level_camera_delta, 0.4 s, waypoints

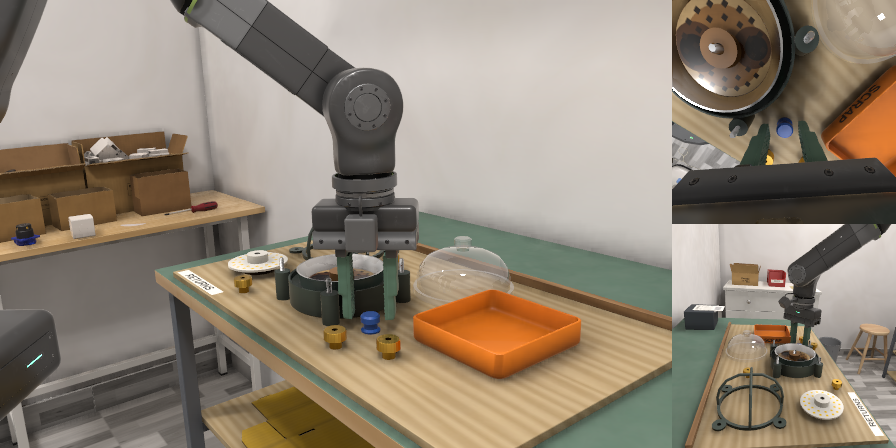R 25 261 652, 0 100 0, 98 0 -19, 36. Camera 298, -1 24 97, 100 5 0

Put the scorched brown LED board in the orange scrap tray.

R490445535500500500510
